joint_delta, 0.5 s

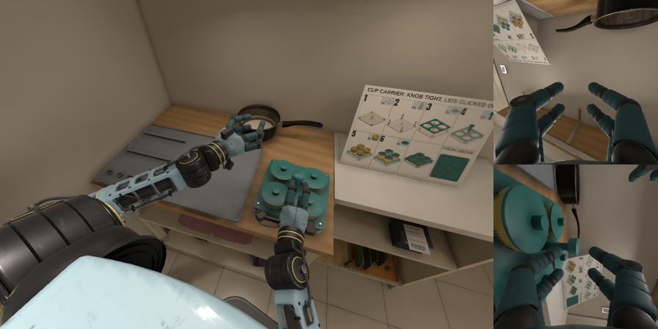R joints -16 -6 -47 110 -69 -33 51, 448 78 549, 96 26 -14, 13 4 99, 37, tips 19 -27 131, 19 27 131, -19 27 131, -19 -27 131. L joints -21 54 0 136 -24 -27 -18, 515 261 663, 99 -17 0, 17 99 0, 34, tips 19 25 131, 19 -25 131, -19 -25 131, -19 25 131. Torso joints 713. Base. Head 32 49. Camera 118 43 1011, 56 34 -75, 52 -85 0

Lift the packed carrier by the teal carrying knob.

R642488509378554479544501t500500500i500499500m500499500r500501500 L500501501501501499500500t500500500i500499500m500499500r500499500 B500500500
